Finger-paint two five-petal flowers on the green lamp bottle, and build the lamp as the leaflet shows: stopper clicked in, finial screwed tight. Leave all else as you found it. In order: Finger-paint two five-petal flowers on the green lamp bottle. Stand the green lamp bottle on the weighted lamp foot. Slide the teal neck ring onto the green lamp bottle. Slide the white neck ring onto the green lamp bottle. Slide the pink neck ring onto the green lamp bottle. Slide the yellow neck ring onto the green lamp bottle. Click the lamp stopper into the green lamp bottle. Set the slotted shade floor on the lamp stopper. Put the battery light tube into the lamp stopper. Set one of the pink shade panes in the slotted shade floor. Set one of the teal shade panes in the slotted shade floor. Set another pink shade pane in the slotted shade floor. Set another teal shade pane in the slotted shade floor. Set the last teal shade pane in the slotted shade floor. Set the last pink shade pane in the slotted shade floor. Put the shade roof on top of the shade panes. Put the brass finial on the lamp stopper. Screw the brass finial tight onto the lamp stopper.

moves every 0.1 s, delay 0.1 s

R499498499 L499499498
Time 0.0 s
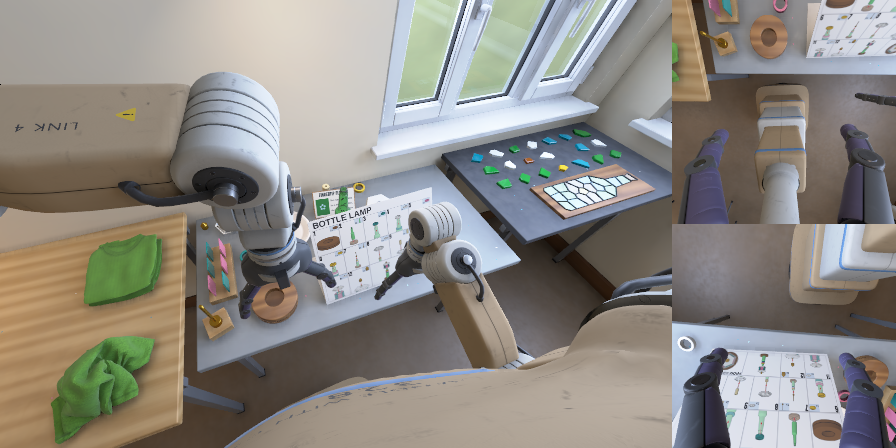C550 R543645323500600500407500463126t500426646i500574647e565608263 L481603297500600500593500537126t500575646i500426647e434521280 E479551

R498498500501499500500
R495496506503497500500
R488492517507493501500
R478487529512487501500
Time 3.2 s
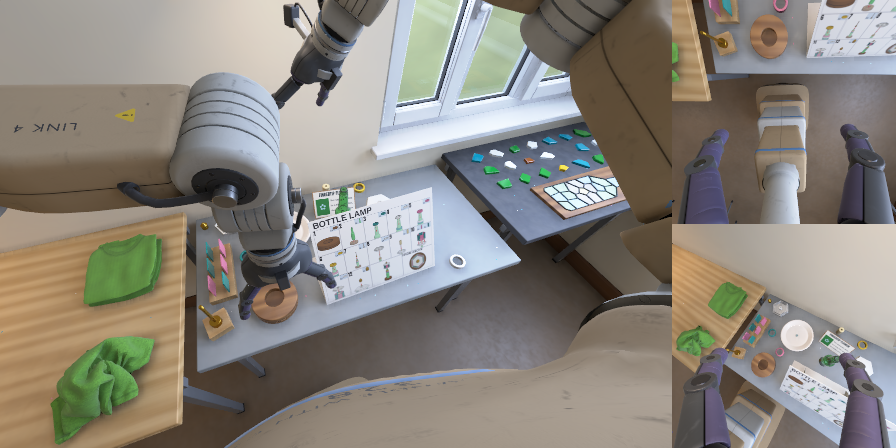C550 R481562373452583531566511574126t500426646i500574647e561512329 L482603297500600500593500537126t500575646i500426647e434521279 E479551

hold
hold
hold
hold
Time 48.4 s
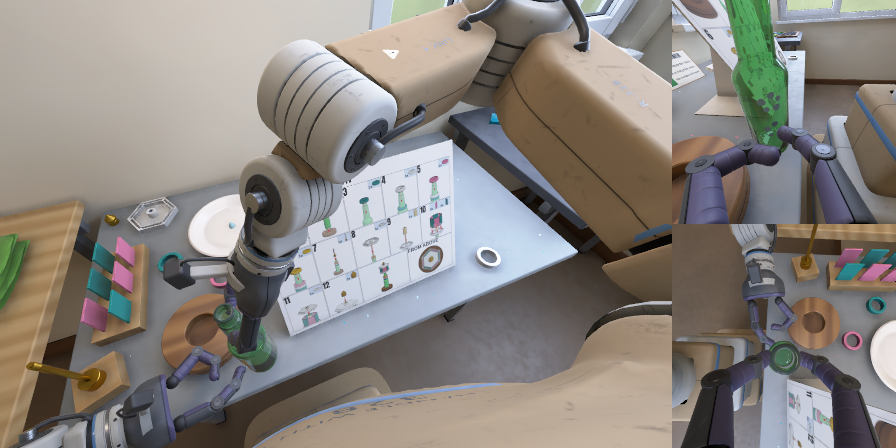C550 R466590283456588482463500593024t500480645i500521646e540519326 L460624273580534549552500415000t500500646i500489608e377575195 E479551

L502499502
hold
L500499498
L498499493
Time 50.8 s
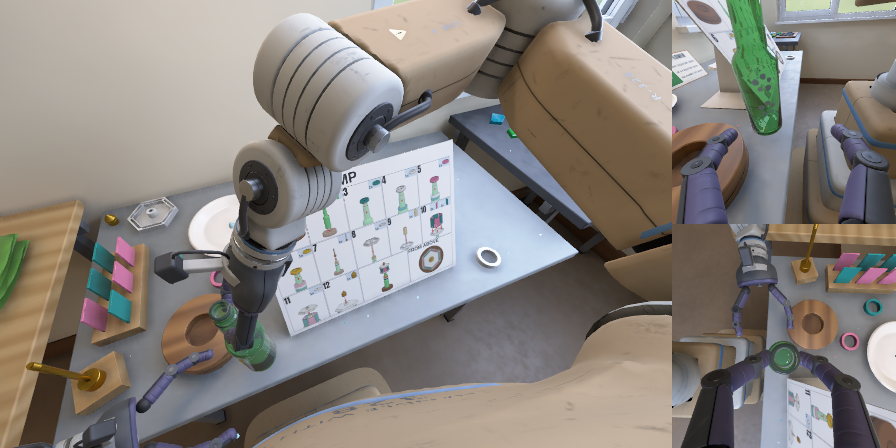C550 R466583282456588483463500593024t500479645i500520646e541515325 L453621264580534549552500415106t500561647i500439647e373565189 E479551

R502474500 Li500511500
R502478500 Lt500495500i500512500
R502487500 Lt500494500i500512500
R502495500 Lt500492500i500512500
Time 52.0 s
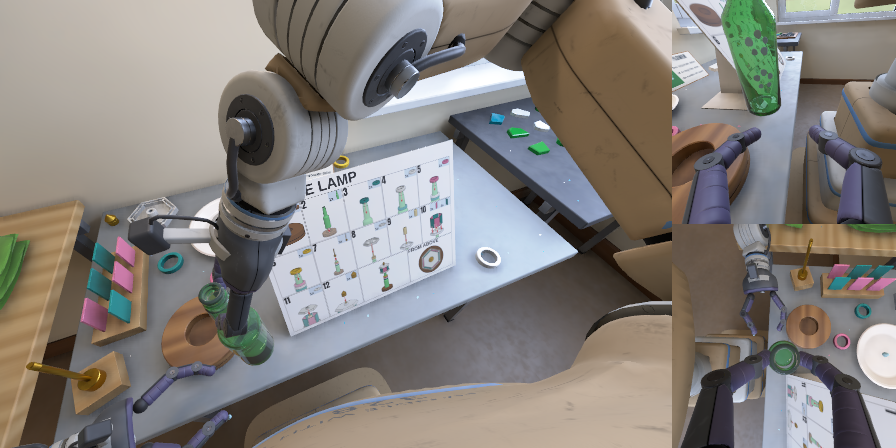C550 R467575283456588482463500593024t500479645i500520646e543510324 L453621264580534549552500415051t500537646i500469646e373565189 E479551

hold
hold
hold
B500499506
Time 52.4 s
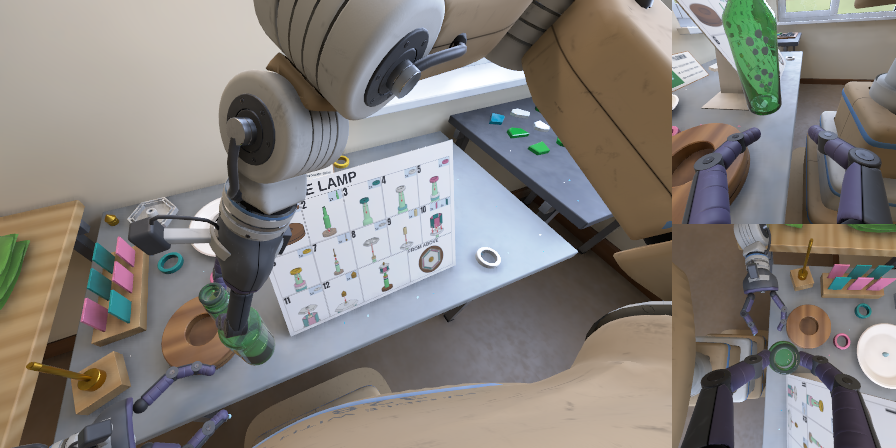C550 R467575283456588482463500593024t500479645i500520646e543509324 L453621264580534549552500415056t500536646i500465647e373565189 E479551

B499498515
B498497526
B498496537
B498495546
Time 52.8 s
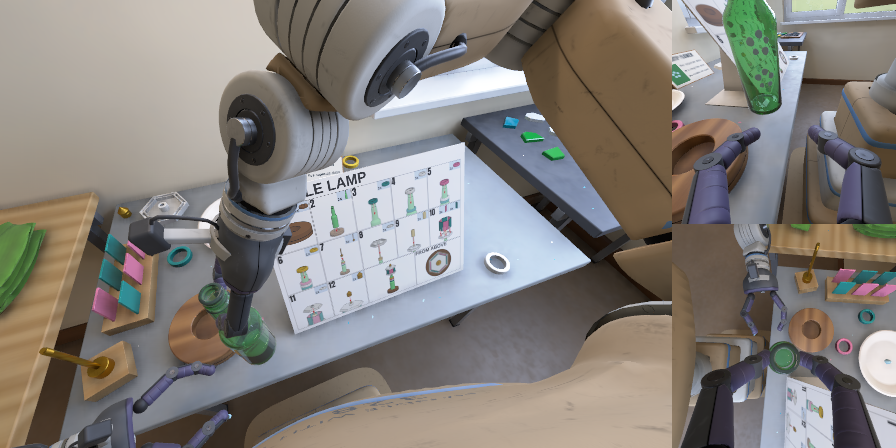C550 R467575283456588482463500593024t500479645i500520646e544509323 L453621264580534549552500415056t500536646i500465647e372565190 E479551

B497494555
B496493563
B496492569
B496491574
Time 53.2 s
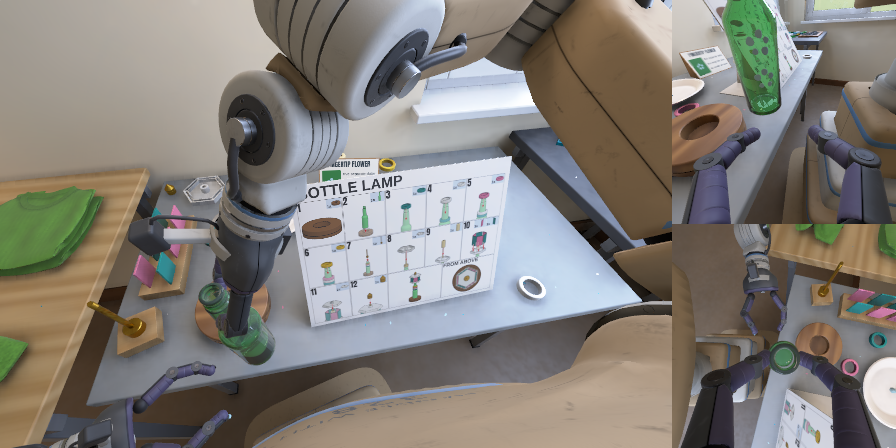C550 R467575283456588482463500593024t500479645i500520646e545509323 L453621264580534549552500415056t500536646i500464647e372565192 E479551

B496491579
B496491581
B496491580
B496491578
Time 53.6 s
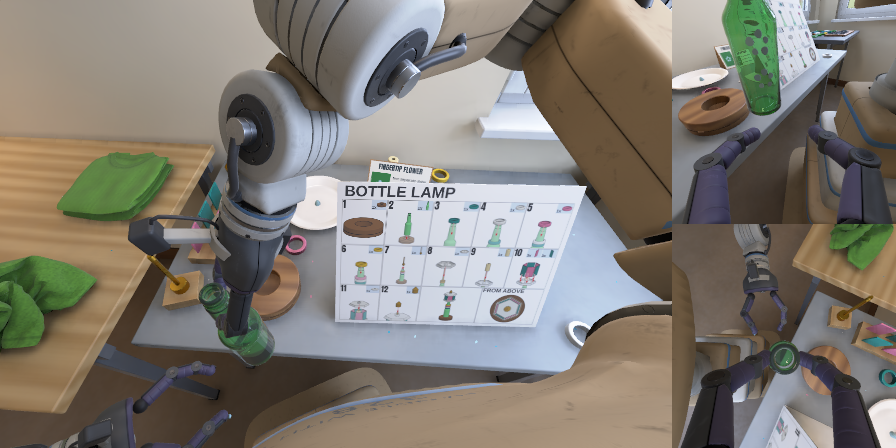C550 R467575283456588482463500593024t500479645i500520646e543509324 L453621264580534549552500415056t500536646i500464647e373565189 E479551

B496491574
B496492569
B497493563
B497493557
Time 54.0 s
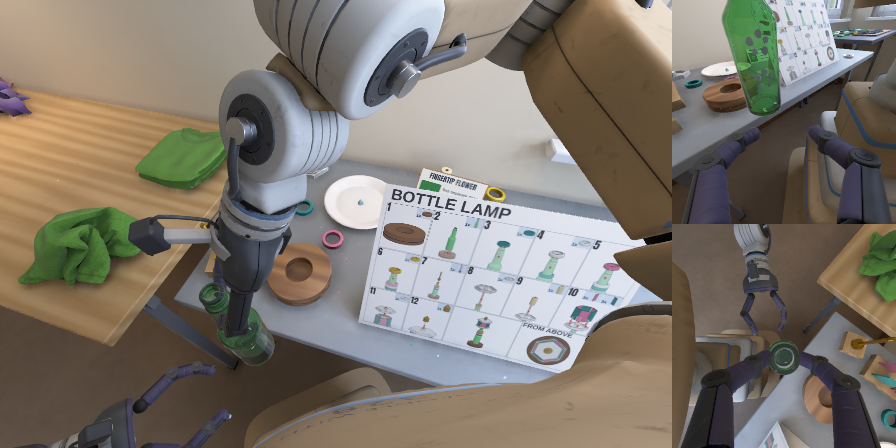C550 R467575283456588482463500593024t500479645i500520646e545509323 L453621264580534549552500415056t500536646i500464647e371565192 E479551

B497494547
B498496538
B499497527
B499498517
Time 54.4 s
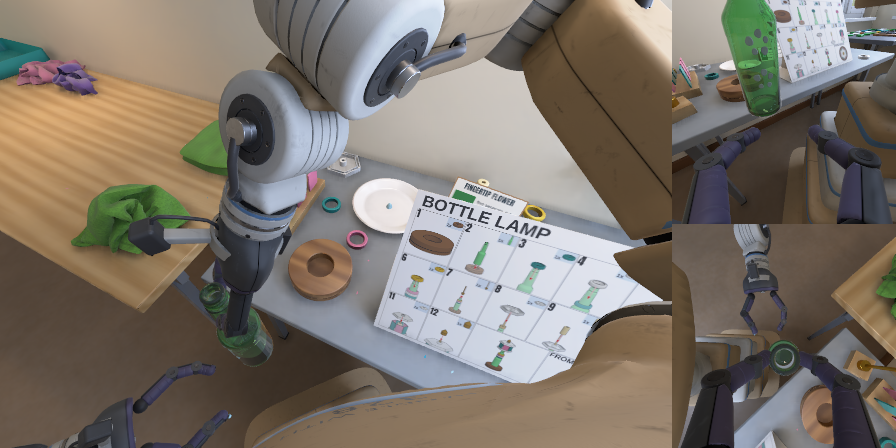C550 R467575283456588482463500593024t500479645i500520646e543510324 L453621264580534549552500415056t500536646i500464647e373565189 E479551

hold
hold
hold
R502493501 B500500500
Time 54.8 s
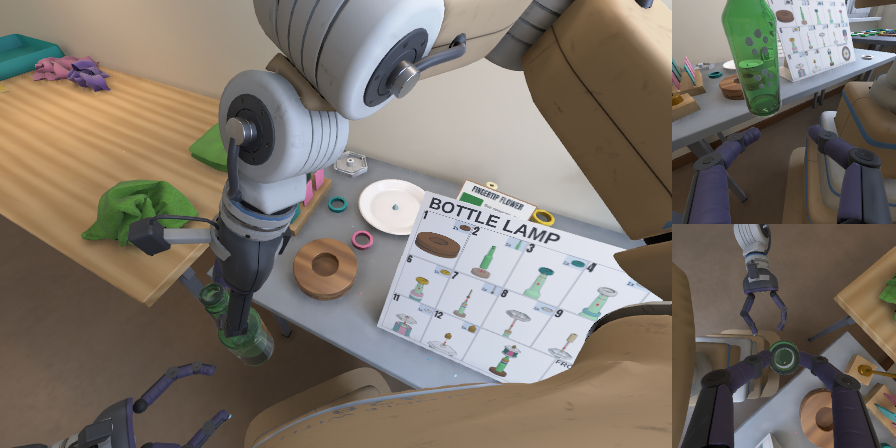C550 R467575283456588482463500593024t500479645i500520646e543509324 L453621264580534549552500415056t500536646i500464647e373565189 E479551

R503488502
R505486505
R507487508
R510491514500503500500
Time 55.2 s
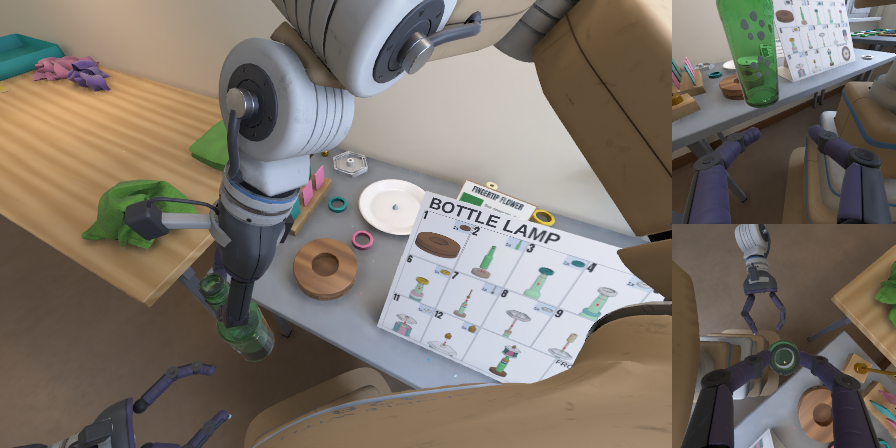C550 R468570285456588483463500593024t500479645i500520646e547507324 L453621264580534549552500415056t500536646i500464647e373565189 E479551

R514495519500506500500
R518497526500511500500
R521498531500515500500
R523498535500518500500
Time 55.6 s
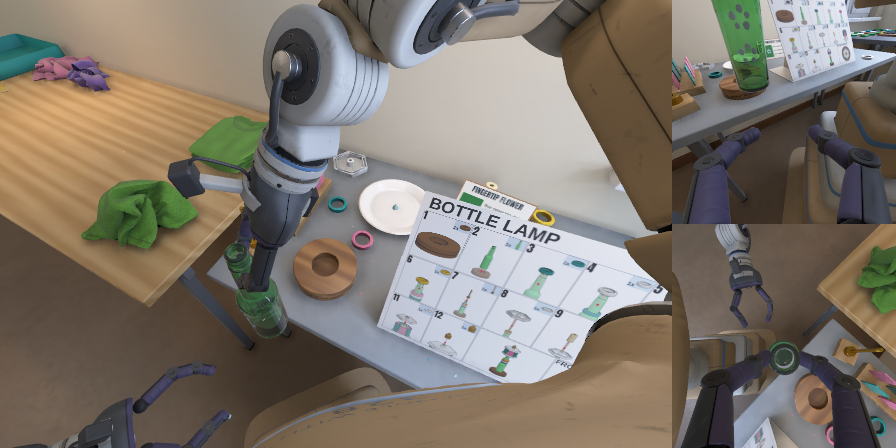C550 R475569296454588489478500597024t500479645i500520646e556508326 L453621264580534549552500415056t500536646i500464647e373565189 E479551

R526498539501520499500
R526498540501520500500
R526499539500518500500
R524499536500515500500
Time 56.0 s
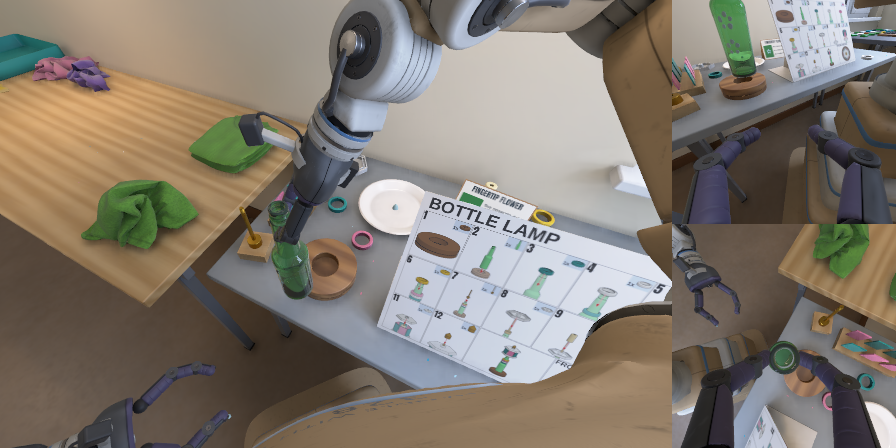C550 R484569312452588501503500600024t500479645i500520646e566508327 L452621264580534549552500415056t500536646i500464647e373565189 E479551

R522499533501512499500
R519500527501508499500
R515503520500504500500e517501498
R511510514500502500500e513500498
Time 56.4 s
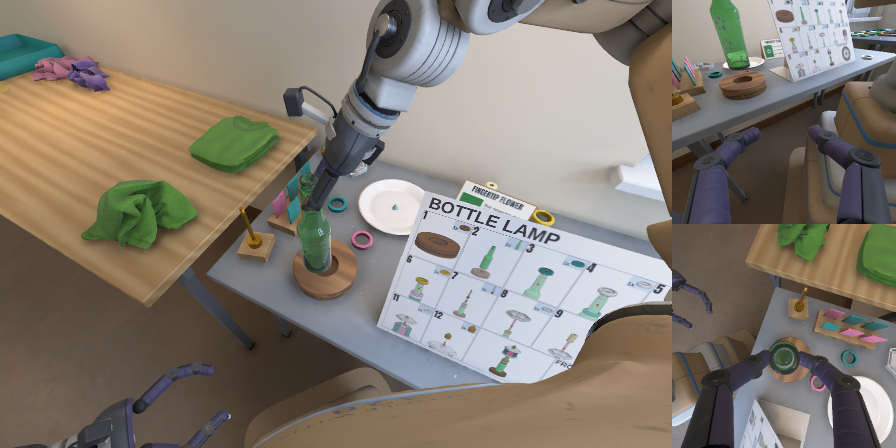C550 R492570326454588508518500598024t500479645i500520646e576510328 L452621264580534549552500415056t500536646i500464647e373565188 E479551

R507516509e507506501
R504517504e504510503
R503515502e502510503
R502508500e501506502
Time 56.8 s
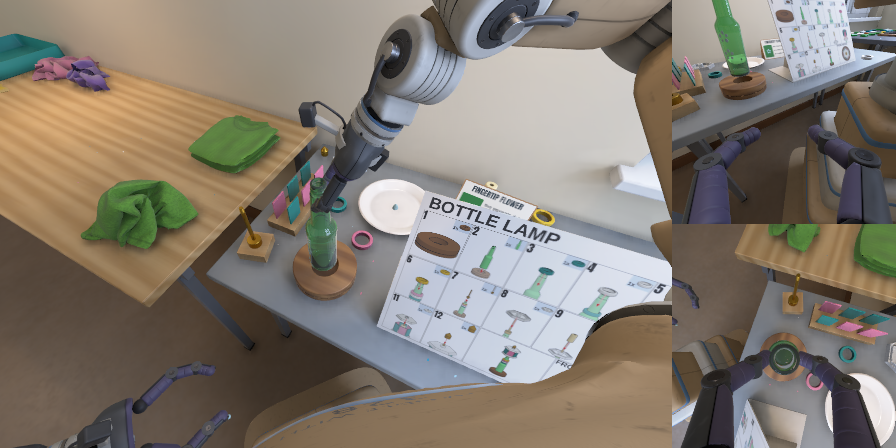C550 R495577329454589509519500598024t500479645i500520646e580512328 L452621264580534549552500415056t500536646i500464647e373565188 E479551

Re501502501
hold
hold
hold
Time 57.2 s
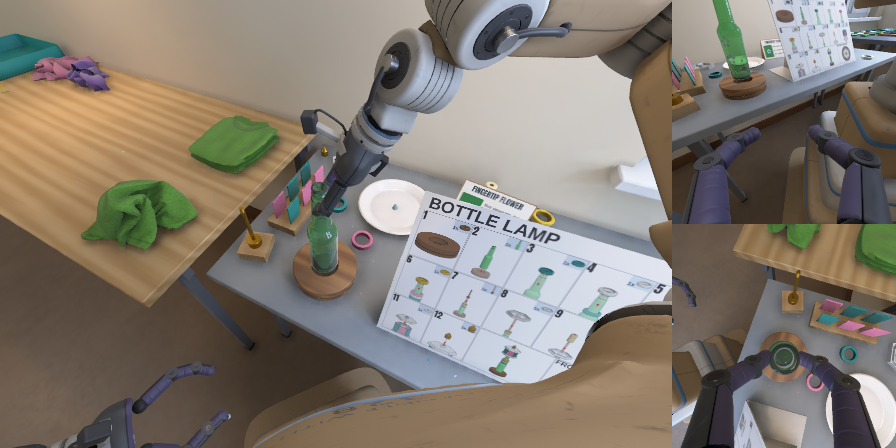C550 R495579329454588509519500598024t500479645i500520646e580514328 L452621264580534549552500415056t500536646i500464647e373565188 E479551

hold
hold
hold
R500498500
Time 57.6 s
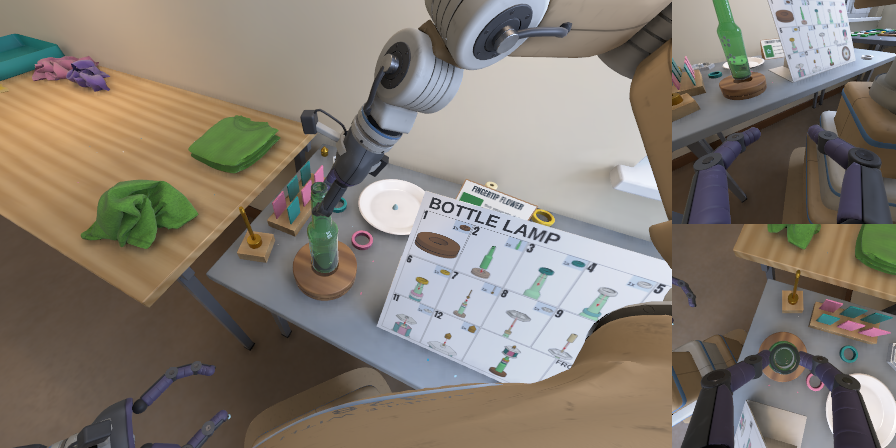C550 R495579329454588509519500598024t500479645i500520646e580514328 L452621264580534549552500415056t500536646i500464647e373565188 E479551

R500499500
R501501500
R501504499
R501507499
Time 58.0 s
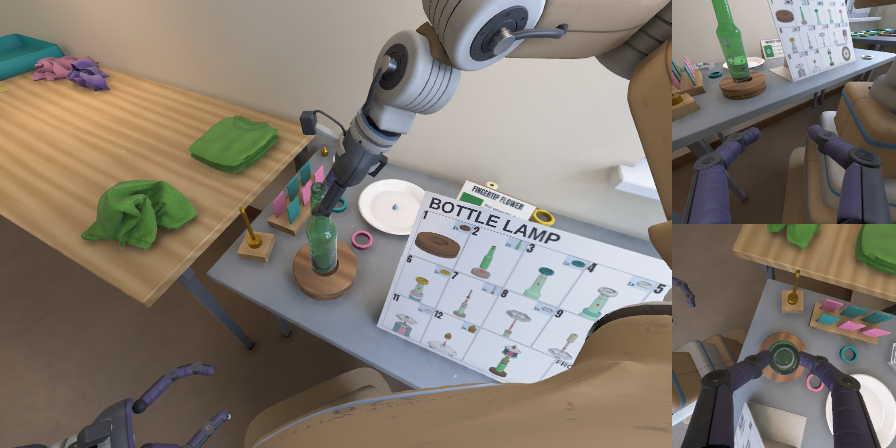C550 R494580330454588509519500598024t500479645i500520646e580514328 L452621264580534549552500415056t500536646i500464647e373565188 E479551

R501509499
R501509500
R501509499
R501508499
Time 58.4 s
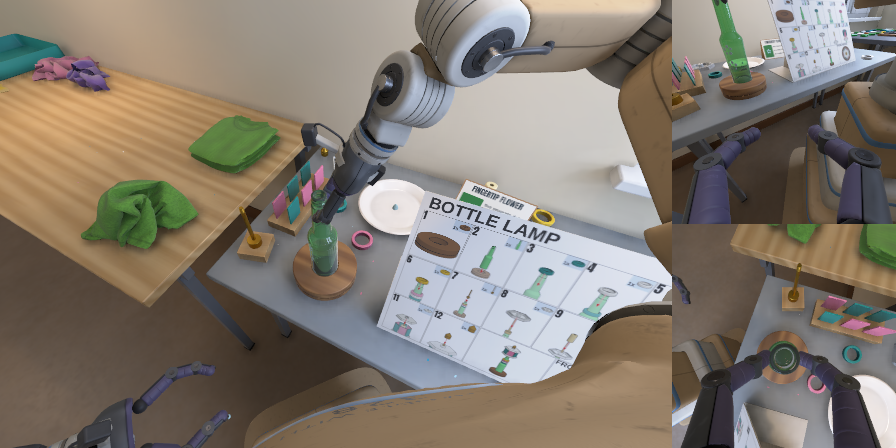C550 R494584330454589509519500598024t500479645i500520646e579517329 L452621264580534549552500415056t500536646i500464647e373565188 E479551

R501507499
R501504500
hold
hold
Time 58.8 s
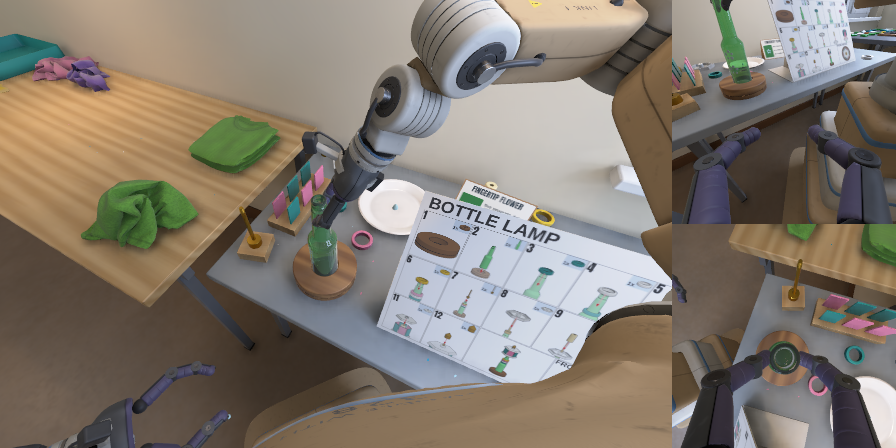C550 R494586330454588509519500598024t500479645i500520646e579519330 L452621264580534549552500415056t500536646i500464647e373565189 E479551

R501501499500500500500t500517494i500473489
Rt500500501i500499500
Rt500498500i500502500
Rt500496500i500504500
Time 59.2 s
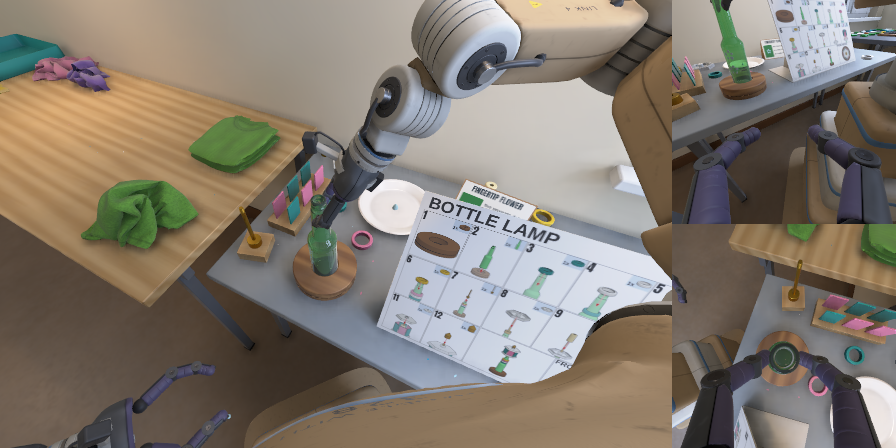C550 R494586330454588509519500598028t500477646i500522646e579519330 L452621264580534549552500415056t500536646i500464647e373565189 E479551

Rt500493499i500507500
Rt500492500i500508500
Rt500495500i500506500
Ri500503500
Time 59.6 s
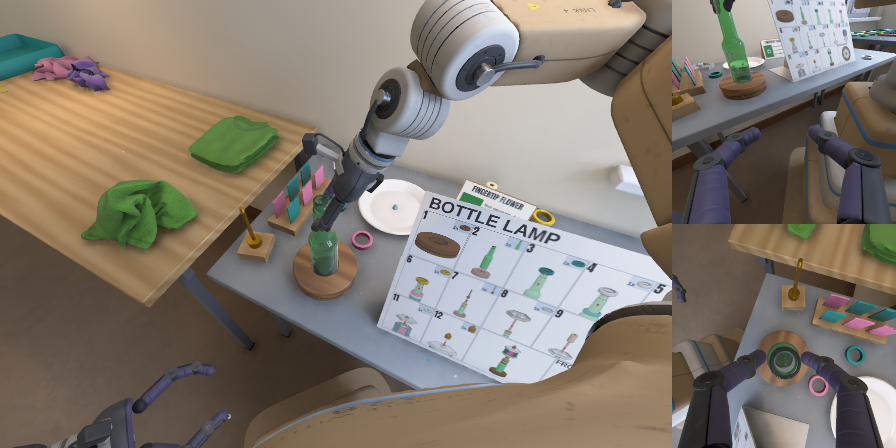C550 R494587330454588509519500598042t500470645i500529646e579519330 L452621264580534549552500415056t500536646i500464647e373565188 E479551

hold
hold
hold
Rt500500501
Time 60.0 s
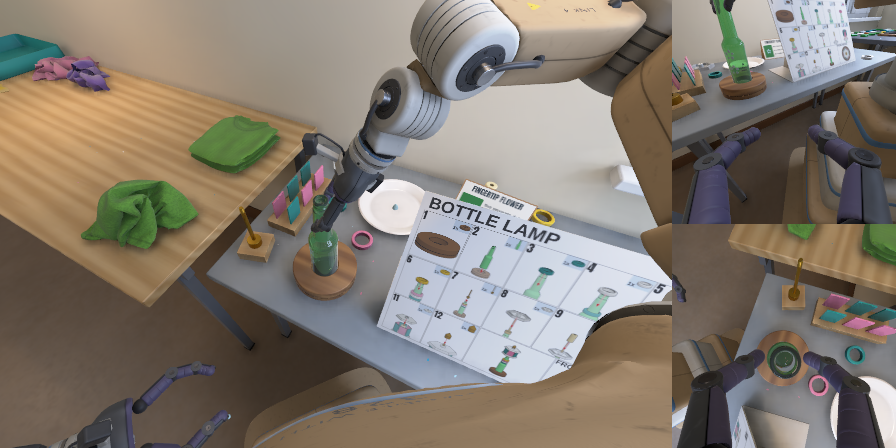C550 R494587330454588509519500598044t500470645i500530646e579519330 L452621264580534549552500415056t500536646i500464647e373565188 E479551

R502498499
R506490499
R511481498t500495500i500505500
R518477498501501499500t500483500i500517501
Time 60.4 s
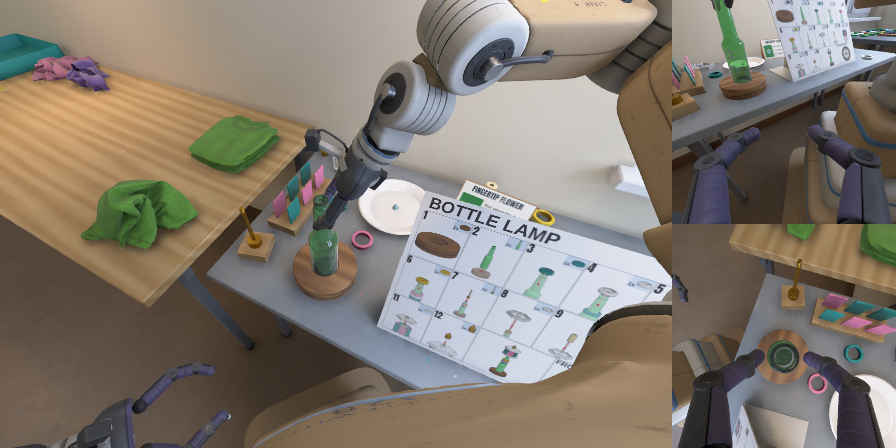C550 R496584330454588509519500598044t500470646i500530646e581518329 L452621264580534549552500415056t500536646i500464647e373565188 E479551

R524477501502502496500
R531482513504505490500i500512500e506476490
R534490527507508484500e495466488
R526493541510510481500e477458487
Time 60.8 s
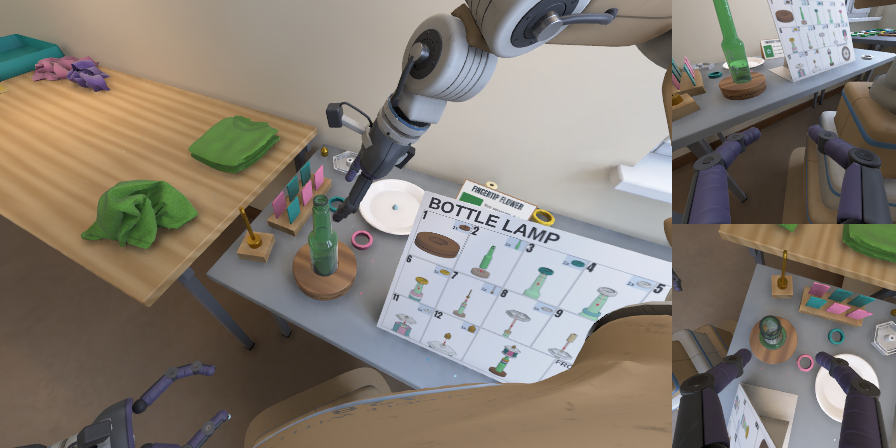C550 R507576334463592516524493597076t500453646i500546647e586511326 L452621264580534549552500415056t500536646i500464647e372565189 E479551

R514494551511511482500e462460488
R505501556511512488500e460478495
R499512555509512494500
R496528550506512502500
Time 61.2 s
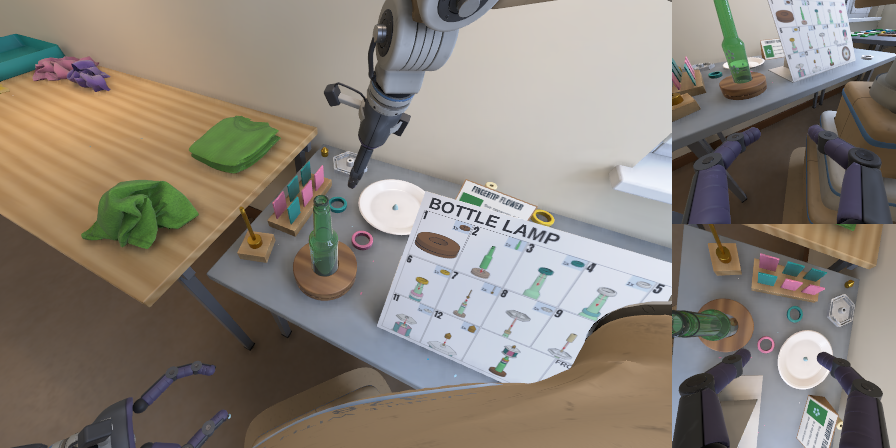C550 R512578359488593534538473589077t500453646i500547647e571498323 L452621264580534549552500415056t500536646i500464647e373565189 E479551

R493540541504512509500
R491548533501511515500
R489551526499510518500
R489555524498509519500
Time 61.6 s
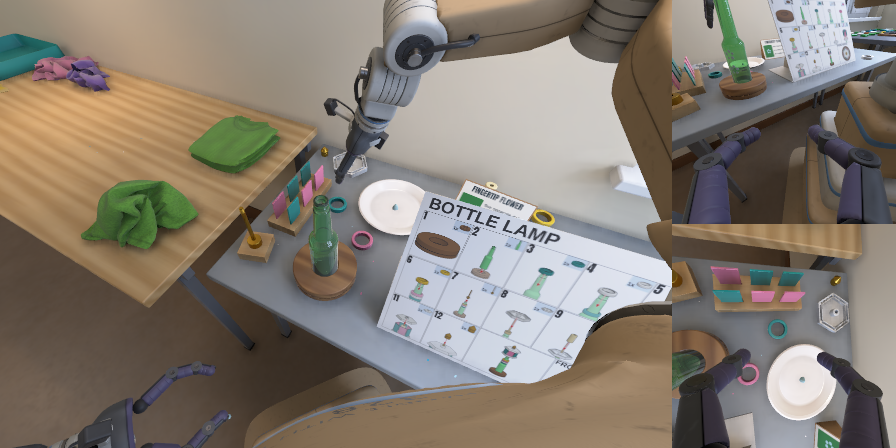C550 R508594372479591536554480582077t500453646i500547647e570509328 L452621264580534549552500415056t500536646i500464647e373565188 E479551

R490553522497508519500
R492549519497506515500
R494544515498504511500
R496532508500502507500
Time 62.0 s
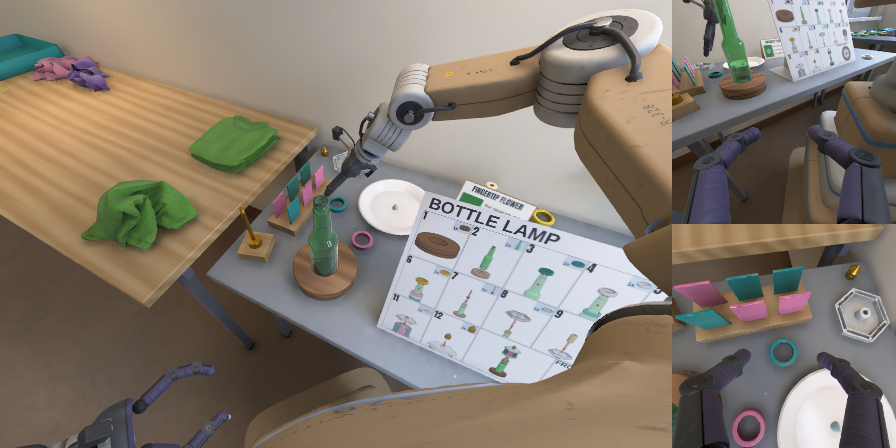C550 R503618382462586534565499576077t500453646i500547647e572533332 L452621264580534549552500415056t500536646i500464647e373565188 E479551

R498523503
R500512500
R501504499
hold
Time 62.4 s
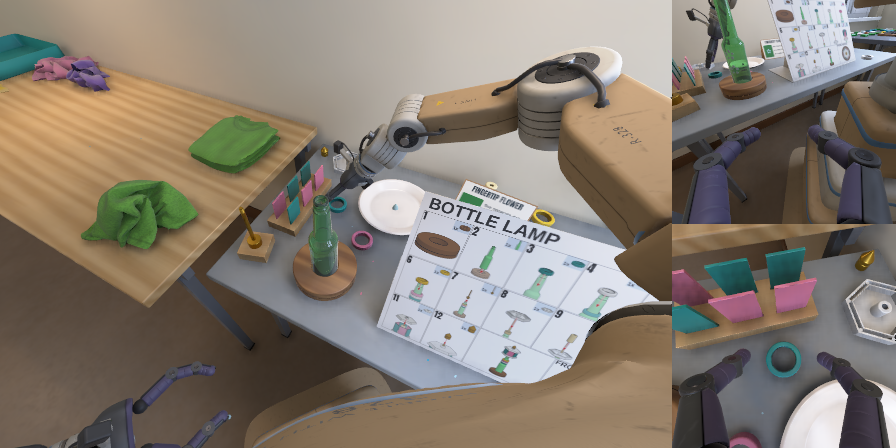C550 R502625383460585535566500575077t500453646i500547647e571537332 L452621264580534549552500415056t500536646i500464647e373565188 E479551

hold
R501506499
R501514499
R501519499
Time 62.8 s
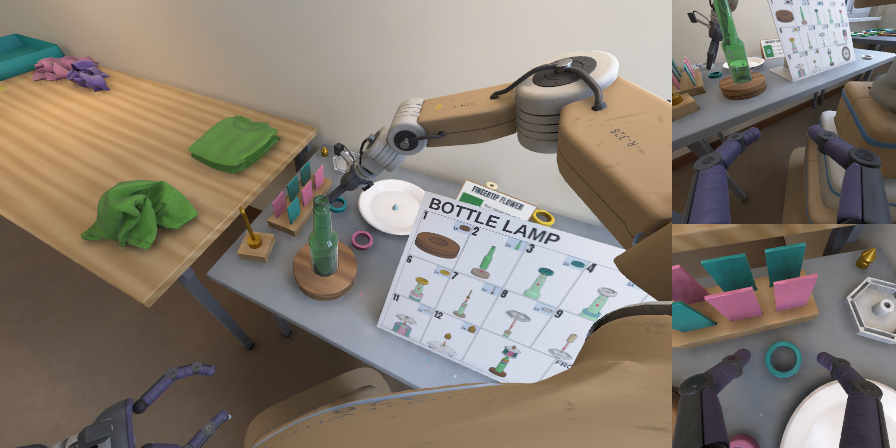C550 R502628383460585535566500575077t500453646i500547647e571540332 L452621264580534549552500415056t500536646i500464647e373565188 E479551

R501520499
R501517499
R500512499
R500505499
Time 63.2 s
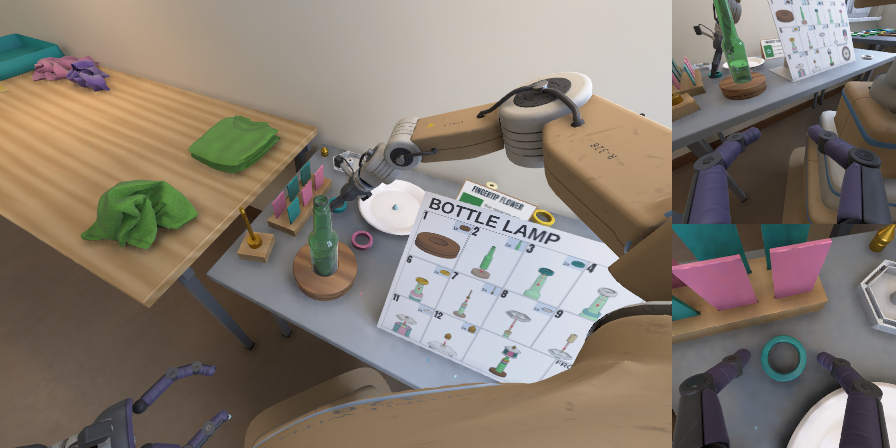C550 R502636383460585535566500575077t500453646i500547647e569545332 L452621264580534549552500415056t500536646i500464647e373565188 E479551

hold
hold
Rt500505500i500495500
hold
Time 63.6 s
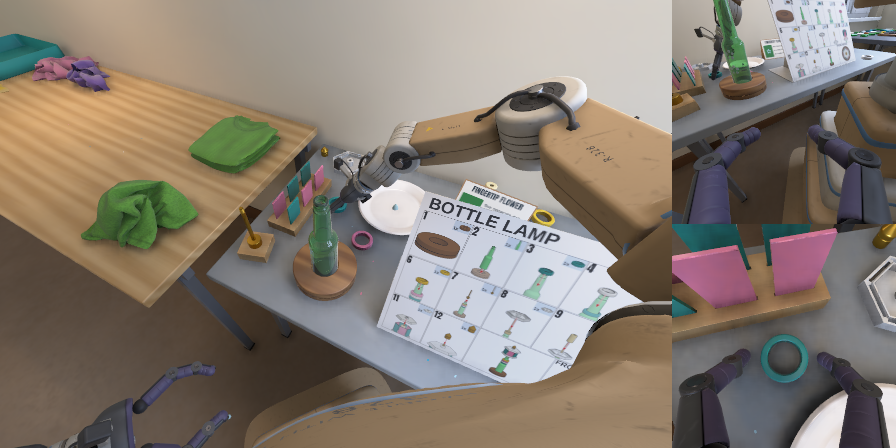C550 R502636383460585535566500575077t500453646i500547647e569545332 L452621264580534549552500415056t500536646i500464647e373565188 E479551

Ri500495500
Rt500504500i500495500
Rt500504500i500495500
Rt500504500i500495500
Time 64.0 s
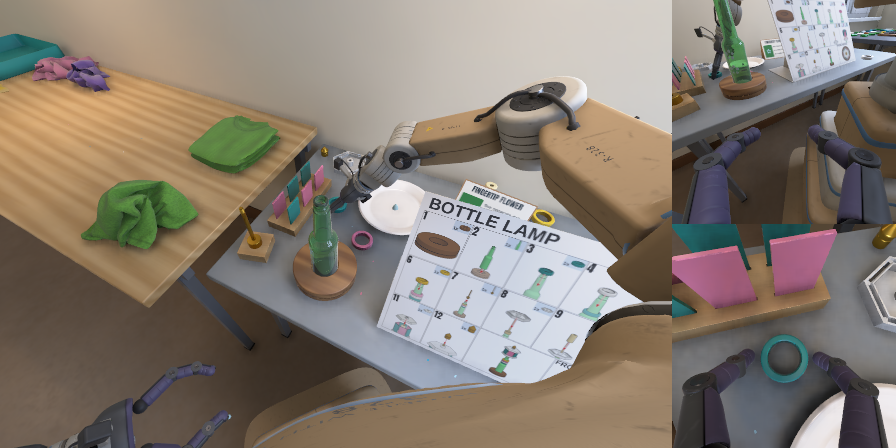C550 R502636383460585535566500575066t500459646i500541647e569545332 L452621264580534549552500415056t500536646i500464647e373565188 E479551

Rt500505500i500495500
R501499499t500505500i500495500
Rt500505500i500495500
Rt500505500i500495500
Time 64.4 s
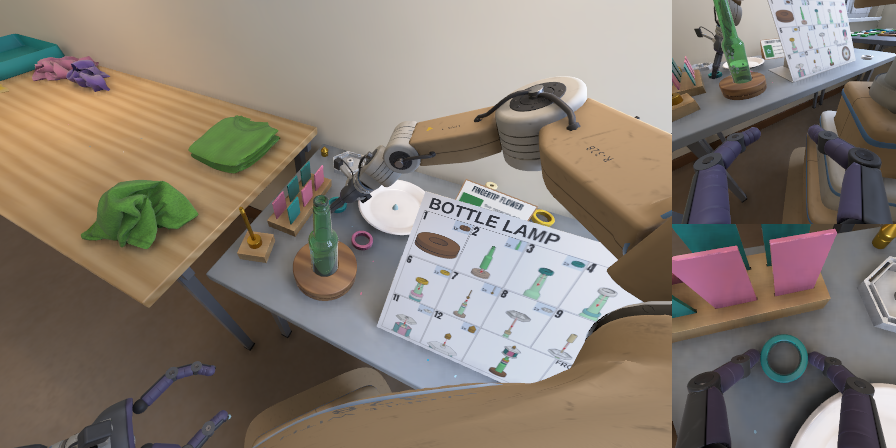C550 R502637383460585535566500575054t500465646i500535647e569545332 L452621264580534549552500415056t500536646i500464647e373565188 E479551

Rt500502499i500497499
Rt500507498i500489498
Rt500512497i500482496
Rt500514497i500479495
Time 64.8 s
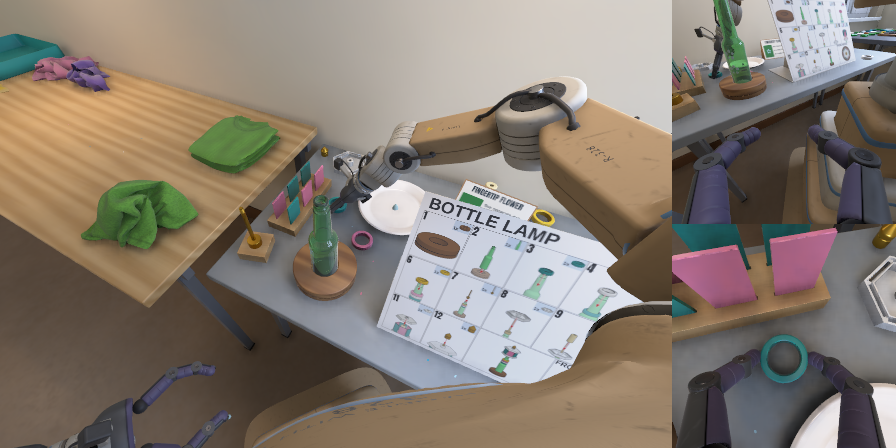C550 R502637382460585535566500575051t500466646i500534646e569545332 L452621264580534549552500415056t500536646i500464647e373565188 E479551

Rt500514497i500479495
Rt500515497
hold
hold
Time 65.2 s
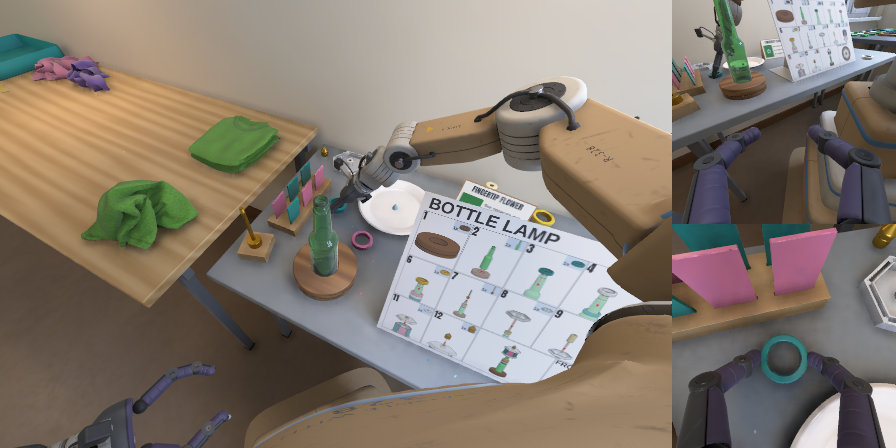C550 R502637382460585535566500575050t500467646i500533646e569545332 L452621264580534549552500415056t500536646i500464647e373565188 E479551

R501487499
R501474498
R502461492500498500500
R502453485500496500500
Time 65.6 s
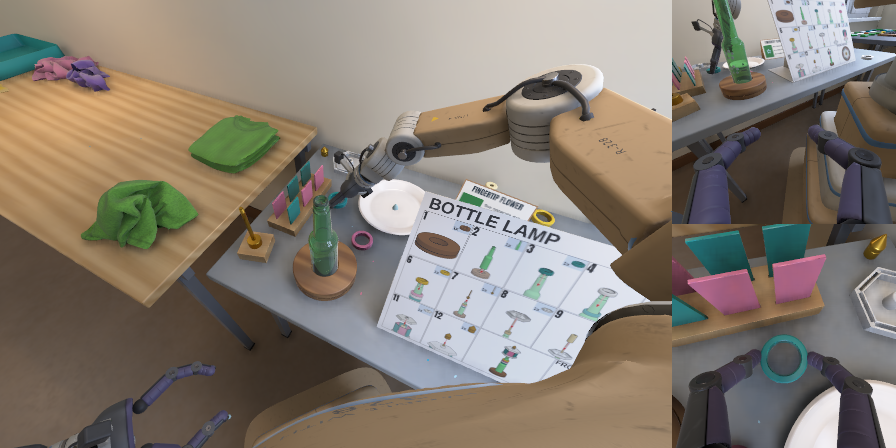C550 R502627381459585535565500576050t500467646i500533646e572539332 L452621264580534549552500415056t500536646i500464647e373565188 E479551

R502445480500494500500
R502442476499492499500e516462495
R501439472499490499500e516459492
R500440469499488500500
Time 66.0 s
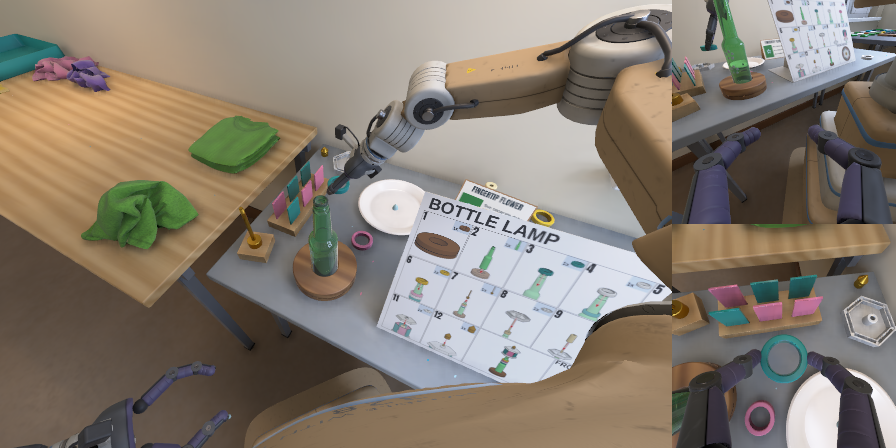C550 R503607373457584531558500581050t500467646i500533646e579528331 L452622264580534549552500415056t500536646i500464647e373565188 E479551

R499442466499487500500
R497442464499487499500
R495445461499486499500
R494449459499486500500
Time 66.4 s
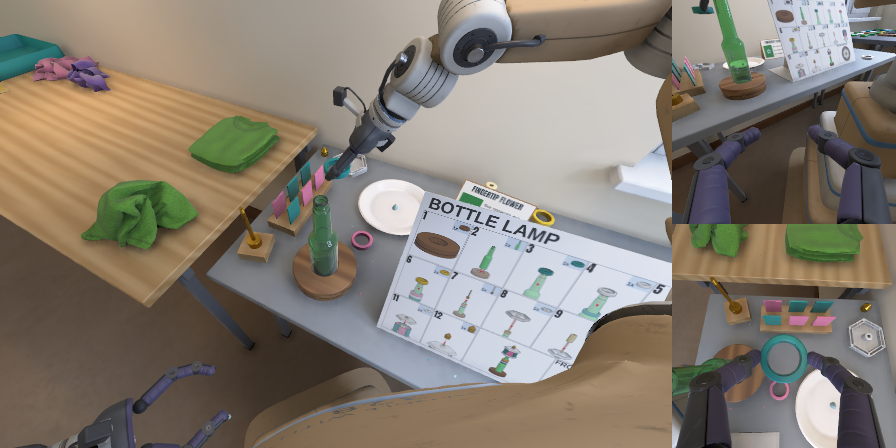C550 R501579356451584522540499592050t500467646i500533646e587510325 L452621264580534549552500415056t500536646i500464647e373565188 E479551

R492457453499486500500
R491468449499487499500e499478489
R490487453499490499500
R490503461499493500500
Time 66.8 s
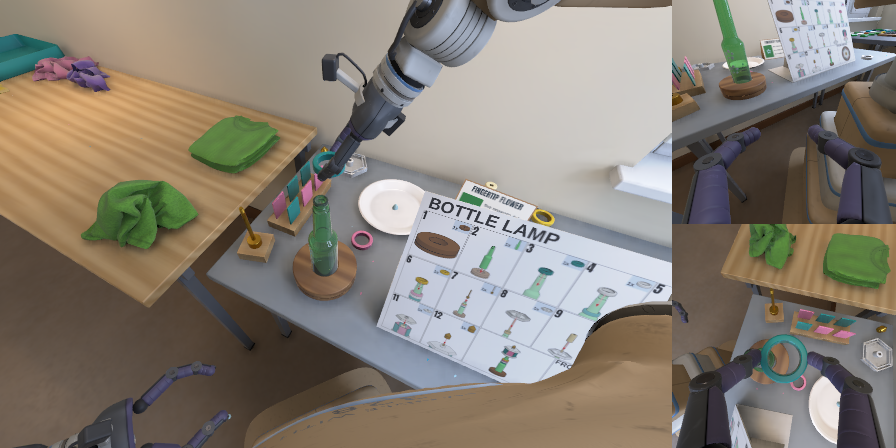C550 R497566336448585513523499597050t500467646i500533646e588501320 L452621264580534549552500415056t500536646i500464647e372565189 E479551

R494513476499496500500
R498516488
R500510496
hold
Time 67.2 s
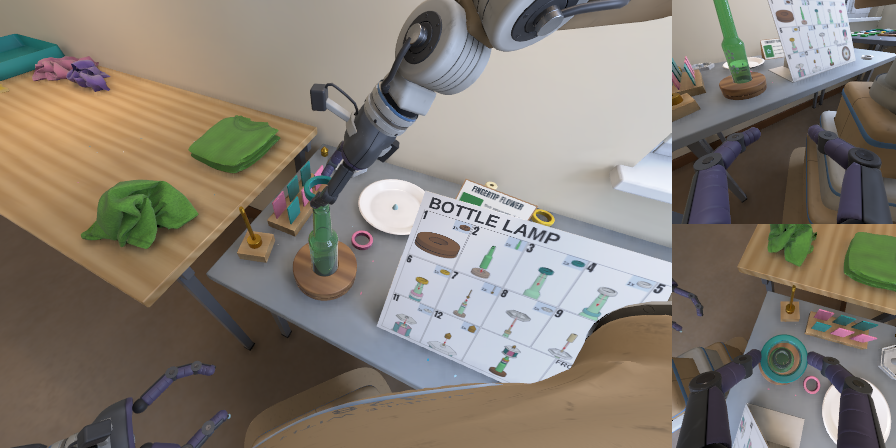C550 R495572330448585511520500598050t500467646i500533646e586503322 L452621264580534549552500415056t500536646i500464647e373565188 E479551

R501499499
hold
R501500499
R500504499
